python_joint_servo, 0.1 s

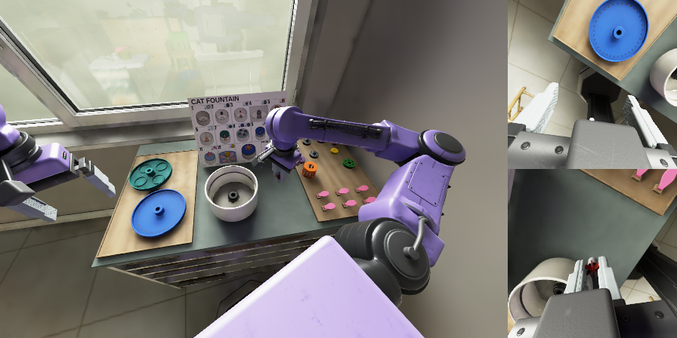R joints 107 83 84 135 -41 -124 173, 361 -304 161, 1 -9 -100, -98 -22 1, 20. L joints 151 35 48 103 -13 -101 78, 453 167 297, 0 0 -100, 0 -100 0, 94. Torso joints 725. Base. Head -32 50. Camera 115 -42 607, 54 -34 -77, -54 -84 0
right.servo_j([1.871, 1.447, 1.467, 2.357, -0.715, -2.173, 3.014])
right.gripper.move(0.020)
left.servo_j([2.641, 0.614, 0.839, 1.794, -0.229, -1.765, 1.357])
left.gripper.move(0.094)
torso.move(0.725)
base.move(0.000, 0.000, 0.000)
head.move(-0.567, 0.874)

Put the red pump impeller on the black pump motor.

right.servo_j([1.944, 1.134, 1.383, 2.217, -0.747, -2.036, 2.982])
right.gripper.move(0.000)
left.servo_j([2.639, 0.616, 0.840, 1.794, -0.229, -1.766, 1.357])
head.move(-0.566, 0.874)
